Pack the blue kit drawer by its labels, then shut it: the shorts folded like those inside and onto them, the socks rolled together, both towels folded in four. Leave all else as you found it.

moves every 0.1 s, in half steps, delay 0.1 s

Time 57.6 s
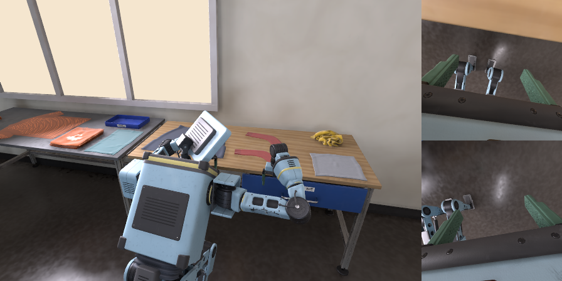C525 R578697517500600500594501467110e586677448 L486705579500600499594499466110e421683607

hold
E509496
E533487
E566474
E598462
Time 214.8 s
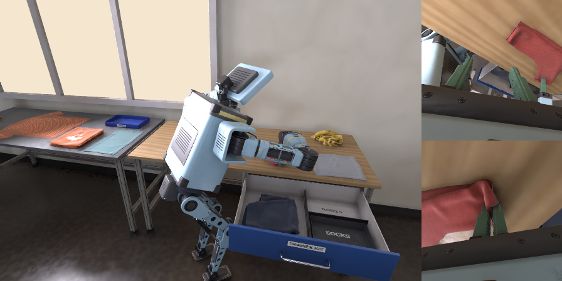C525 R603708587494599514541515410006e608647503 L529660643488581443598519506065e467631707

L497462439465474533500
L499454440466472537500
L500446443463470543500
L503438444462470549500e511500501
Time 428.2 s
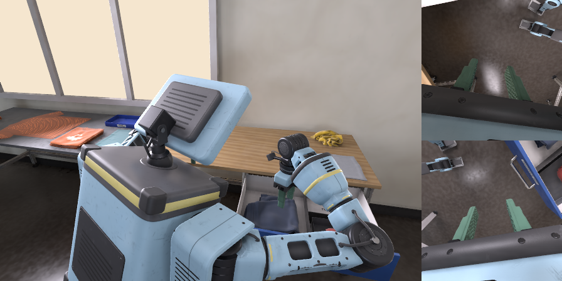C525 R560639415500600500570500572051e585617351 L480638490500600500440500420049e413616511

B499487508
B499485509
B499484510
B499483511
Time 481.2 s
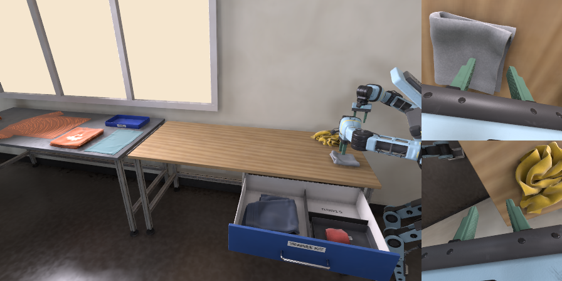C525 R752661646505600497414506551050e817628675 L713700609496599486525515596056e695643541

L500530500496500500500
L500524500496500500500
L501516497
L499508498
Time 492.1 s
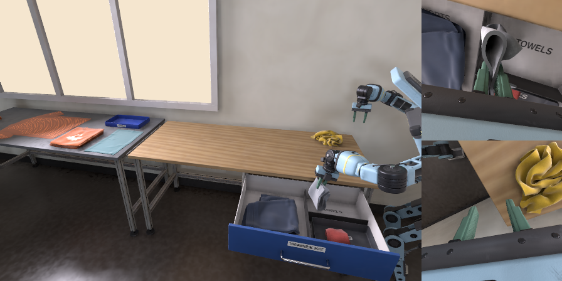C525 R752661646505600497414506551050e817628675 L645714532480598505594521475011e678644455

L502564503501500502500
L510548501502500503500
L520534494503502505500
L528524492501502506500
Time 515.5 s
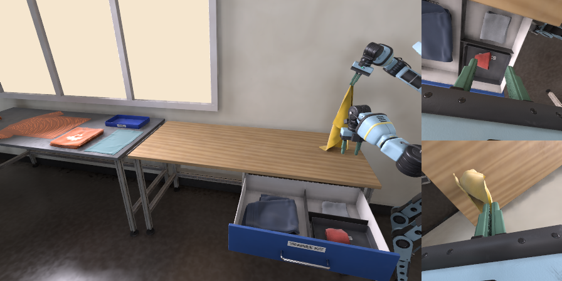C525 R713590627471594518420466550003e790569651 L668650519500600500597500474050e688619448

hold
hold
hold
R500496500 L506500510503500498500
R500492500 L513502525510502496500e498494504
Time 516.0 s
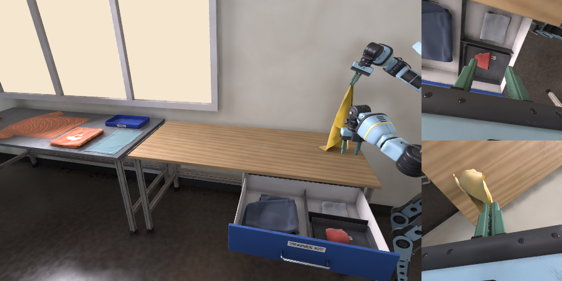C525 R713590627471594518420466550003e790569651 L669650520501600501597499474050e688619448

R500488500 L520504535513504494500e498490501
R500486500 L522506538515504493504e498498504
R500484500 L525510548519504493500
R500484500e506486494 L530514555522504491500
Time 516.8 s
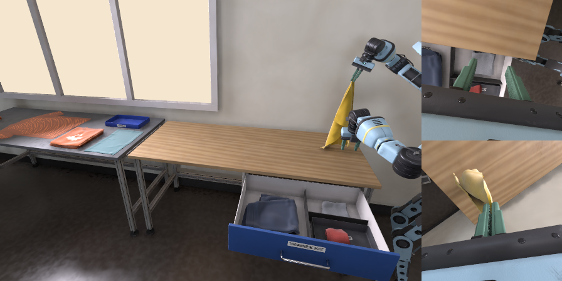C525 R713584627471594518420466550003e791564649 L680655542513595530595497468051e687623451

R498488501e498498497 L540528572532506487500
R500490500e499500498 L539528570532506487500
Re502498499 L541528569530506488505
L541526569530506488500
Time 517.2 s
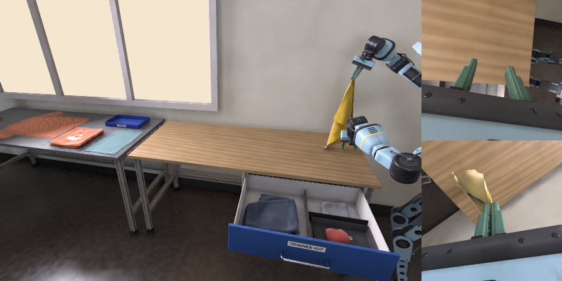C525 R713581627471594518420466550003e791563647 L690662559525582552592496462051e689634456

L541528569531506485500
L538530568531506485500
L538528568530506488500
L539526565530504488500
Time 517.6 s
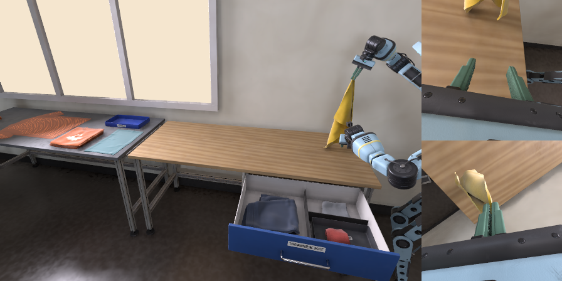C525 R713581627471594518420466550003e791562647 L698668573535567566590495457056e692643460

L538526564530504488500
L537526562529506489503
L533522557527504490500
L531518549522504491496
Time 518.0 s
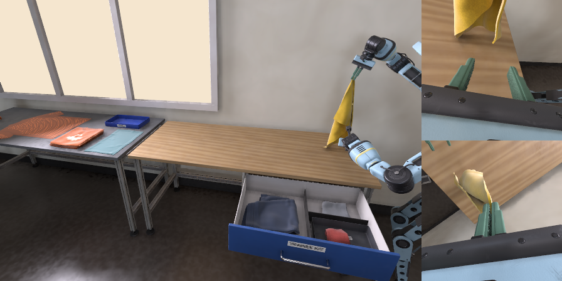C525 R713581627471594518420466550003e791562647 L707674589543545578588498453059e699657470

L527514542519504493500
L522512536517502494500
L518510529513502494500
L515506524511502495500
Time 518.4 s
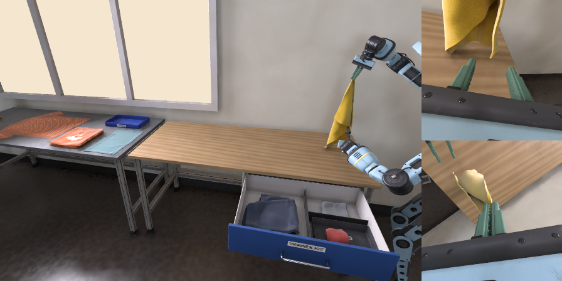C525 R713581627471594518420466550003e791562647 L712677597547533582587500450055e705664476

L509502514
L502502503
hold
hold
hold
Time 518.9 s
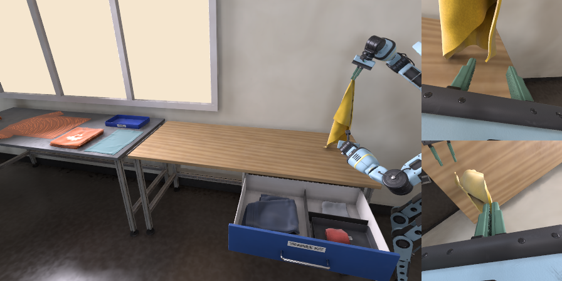C525 R713581627471594518420466550003e791562647 L713677599548530583586500450055e706666478

hold
hold
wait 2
L504502507
L510504515e499498513
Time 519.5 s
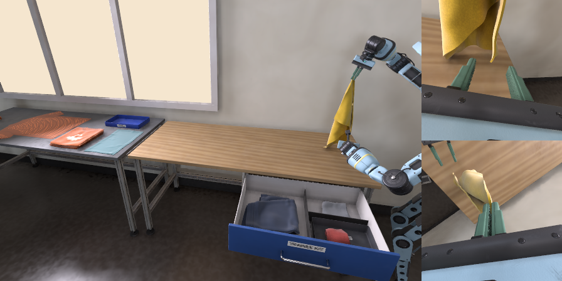C525 R713581627471594518420466550003e791562647 L713677599548530583587500450055e706666478

L517504523e500500519
L521504529e504502526
L523506533e506504529
L520506532e506504529
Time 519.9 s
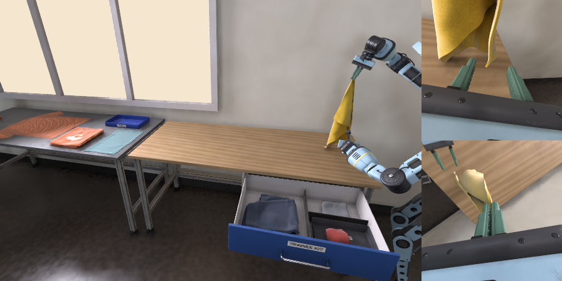C525 R713581627471594518420466550003e791562647 L717678604548530583586500450055e707666484

L521508534e506506529
L520506532e506504529
L516506525
L513502518
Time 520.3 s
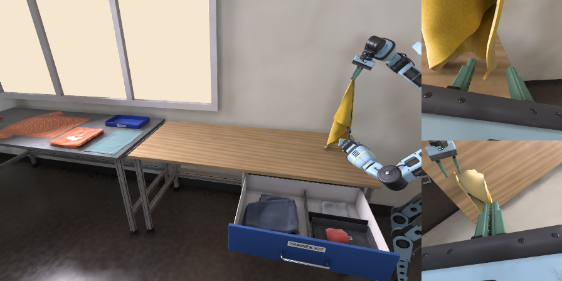C525 R713581627471594518420466550003e791562647 L721680611548530582586500450055e708667490

hold
L501500502
hold
L500500500500500500480
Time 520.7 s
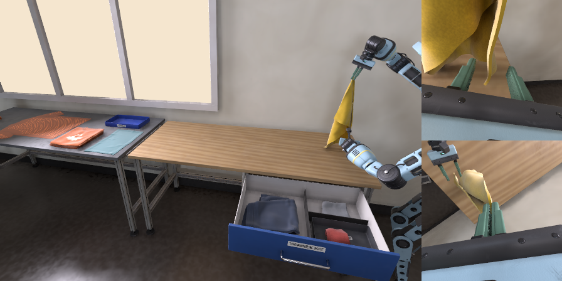C525 R713581627471594518420466550003e791563647 L723680613548530583586500450055e709667491

hold
hold
hold
L500500500500500500480
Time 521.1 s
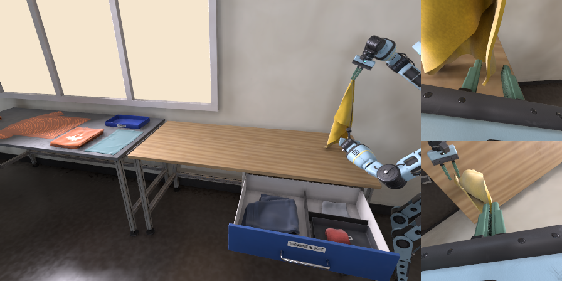C525 R713581627471594518420466550003e791563647 L723680613548530583586500450035e709667491

hold
hold
hold
L500500500500500500485
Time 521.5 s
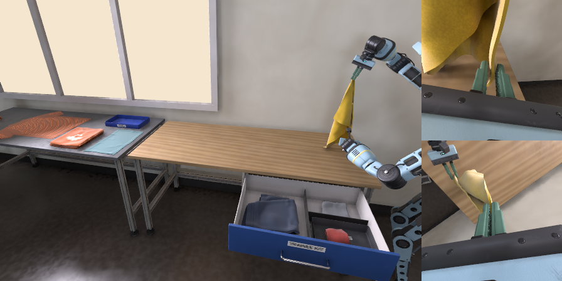C525 R713581627471594518420466550003e791563647 L723680613548530582586500450015e709667491

hold
hold
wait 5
R501502502500502500500 L498496497
R504504502501508497500 L496492493497498502500
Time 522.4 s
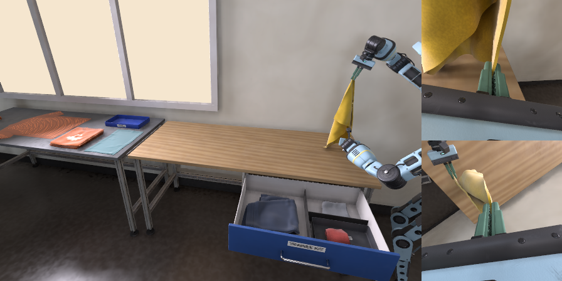C525 R713581627471594518420466550003e791563647 L723680613548530582586500450003e709667491

R505504504501512497500 L495492492495498503500
R503504505501512497500e504490495 L495490489495498503500
R504506507500514496500 L494490487493498504500
R506504506498516497500e505486492 L496486486493498504500
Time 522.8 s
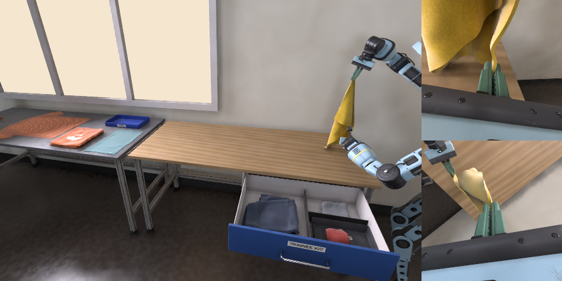C525 R714583628475595520424468557003e791561646 L721678611546534582587500451003e706664488

R505506508498518497500e503488493 L495488484492498503500
R507506507500518496500 L493484485490498504500
R507508507500520496500 L492482484492498505500
R505512508499524494500e500494493 L492486479490496506500
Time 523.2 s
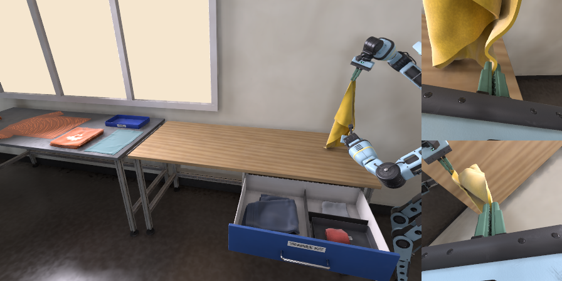C525 R715584630481596522432471567003e791560645 L720674608543541580588500453003e702661486

R505510508497524495500e504482488 L492480479490496506500
R508506509498526497500e504486491 L491478478490496506500
R511508510497528495500e499494494 L492478476490496506500
R509512511496530493500 L491480475487496506500
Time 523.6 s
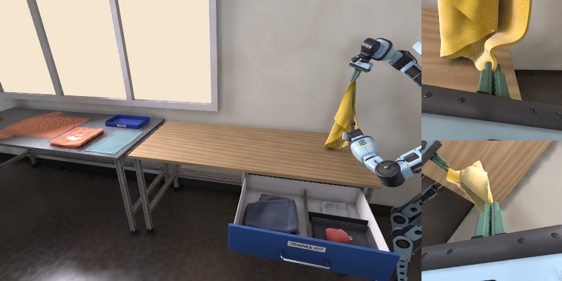C525 R716586632487596523443474578003e792557644 L718670603539548579589501455003e699657483

R509510511497530495500 L489476474486496509500
R509512511496532493500e499496494 L489476471486496509500
R509512511494532494500e501488490 L489474471485496507500
R511512510495532496500e500490493 L489472471485496507500
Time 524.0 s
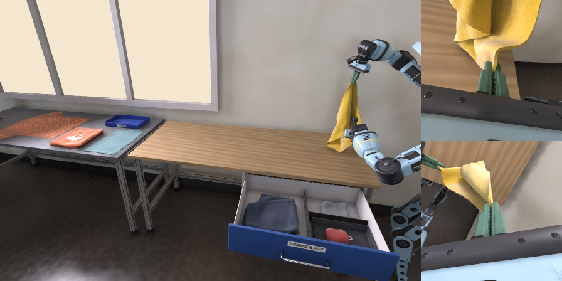C525 R719589634499598521465480591003e791556642 L716665596533559574591502458003e693650480

R511514510495534496500 L491474470486496509500
R509512511492534495500 L489474471485494510500
R509512511492534495500 L488474470485494510500e480462494
R509512511494534494500 L491474470486496509500
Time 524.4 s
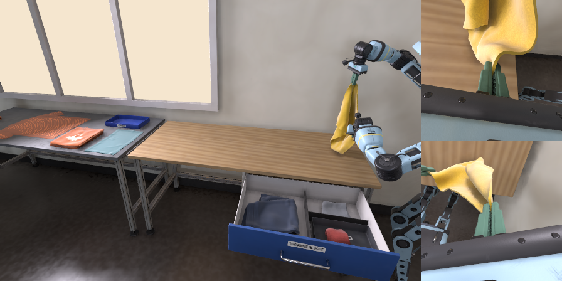C525 R721592637507599516489485598003e790557642 L714659590526569568592503461003e689643479

R508512509493532497500 L491472470486496509500
R508512509493532497500 L491472470485496507500
R509512511493534497500 L491472470485496507500
R508512509492534498500 L489472471485494510500
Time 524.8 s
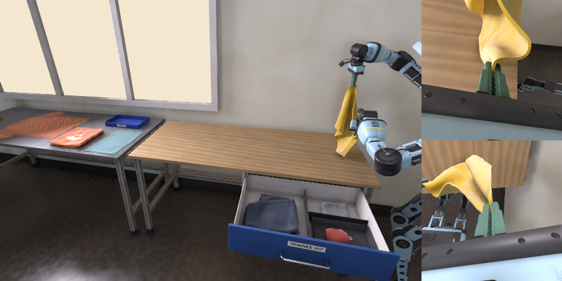C525 R723594639512599509510489599003e790559643 L712653584521576561593504463003e687638478

R507512507493532500500e505504508 L489472471485494510500
R508514509493532500500e508502509 L491472470486496509500
R508512509493534500500 L491470470486496509500
R506512510491534501500 L491470470486494509500
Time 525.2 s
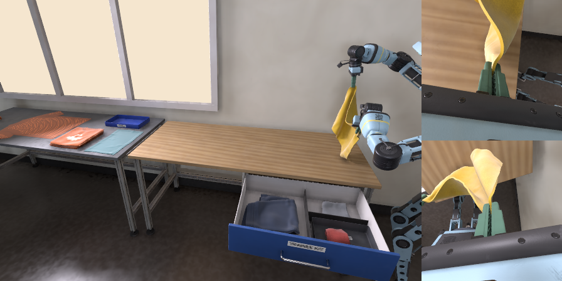C525 R725597641514599499538495592003e792560646 L710646576512584552594507466003e684628478

R505512511491534501500 L492470472485494507500
R505512508491532501500 L490470473484496508500
R505512508494532501500 L491468475485496510500
R505512508494534501500 L493468474486494509500
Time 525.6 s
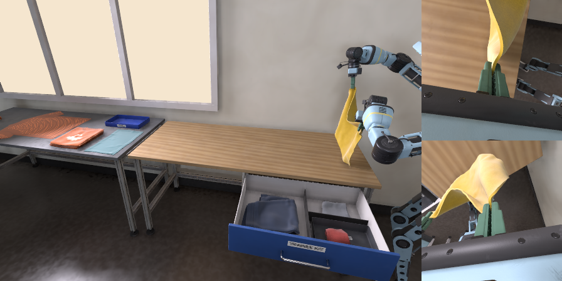C525 R726600643512599489560501580003e795563650 L708639570505590543594509469003e682621480

R505512508492534503500e520504513 L493468474486494509500
R506512510493532504500e526502515 L491466475485496510500
R505510511493532504500 L492466476485496510500
R504508510493532504500 L493464478486496509500e496448505
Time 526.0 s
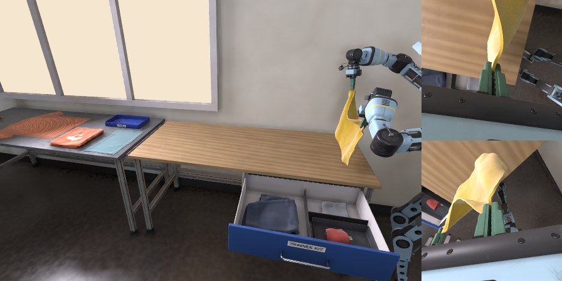C525 R727603645506598482578507562003e799564653 L706632564498594533595512471003e681613482

R504514510493532504500 L494468480485496507500e497438502
R504510510495530503500 L494466483488494507500e499436498
R504508510495528503500 L495468484490494506500e503438498
R503510508496526505500 L496470486490496506500e504442500
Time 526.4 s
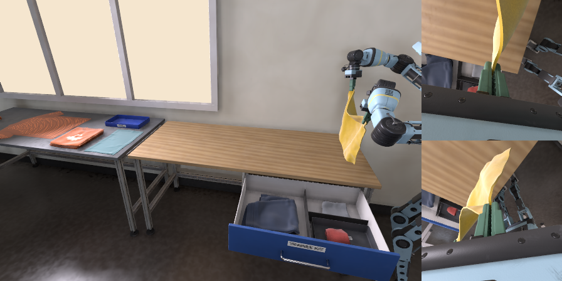C525 R728605647499597477590511541003e804566656 L705625560491597523595515473003e680599482

R503508508496524505500 L495472489490496506500e507442500
R503508508496524505500e520512513 L496474490490496506500e508446502
R501506509496522505500 L497472492490498506500e508452502
R503510508498520504500 L497476492490498504500e509462506
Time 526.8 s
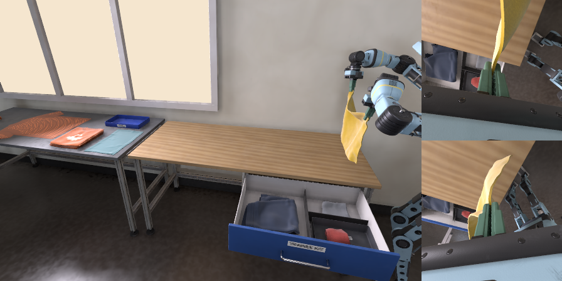C525 R728607649491596474596516523003e809568659 L704618558486598515595517474003e682588482

R501504506498518504500 L498476497493496504500e509466506
R501506506498516504500 L498480497493496504500e509468506
R501504506499516503500 L499480498493498504500e509470506
R501506506498514501500 L499484498493498504500e509470504
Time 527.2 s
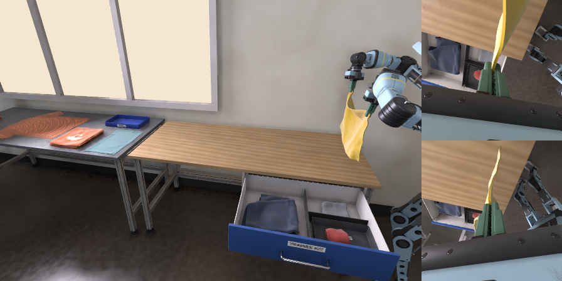C525 R729609650485595474598518510003e813568660 L704613557483598509595519475003e684580483

R500502504499512503500 L499484498496498505500e510470501
R500504504499510503500 L500488500497498502500e507478500
L500492500
hold
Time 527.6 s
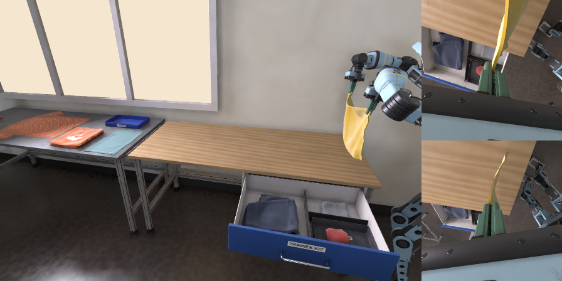C525 R729610651481595475598520502003e815569661 L704610556481598505595520475003e686575484

hold
L500502500501500502500
L500500500
hold
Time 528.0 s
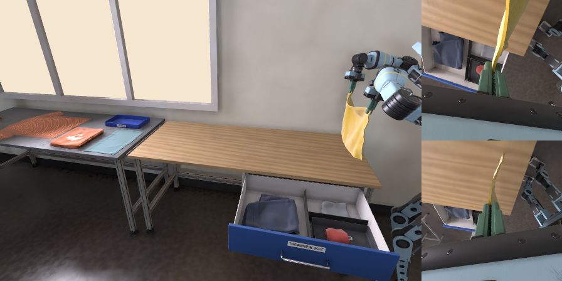C525 R729610651481595475598520502003e815569661 L704610556481598505595520475003e686575484

hold
hold
hold
hold
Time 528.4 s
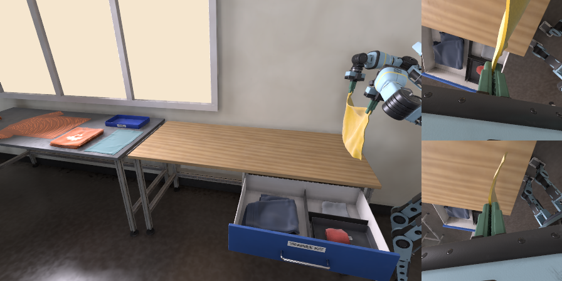C525 R729610651481595475598520502003e815569661 L704610556480598505595520475003e686575484

hold
hold
hold
hold
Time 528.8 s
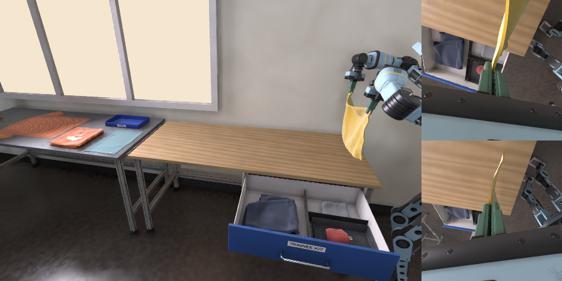C525 R729610651481595475598520502003e815569661 L704610556480598505595520475003e686575484

hold
hold
hold
hold
hold
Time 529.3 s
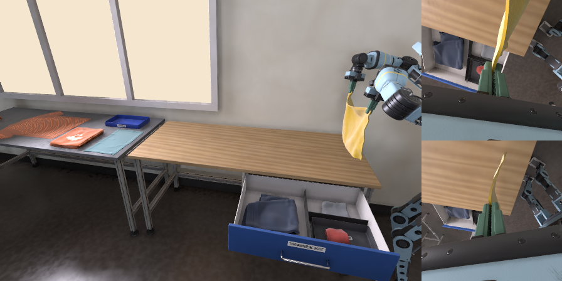C525 R729610651481595475598520502003e815569661 L704610556480598505595520475003e686575484

hold
hold
hold
R498512501499502498500e496528512 L498510501499500498500e491522508
R498532501e486574527 L497528502e482556521
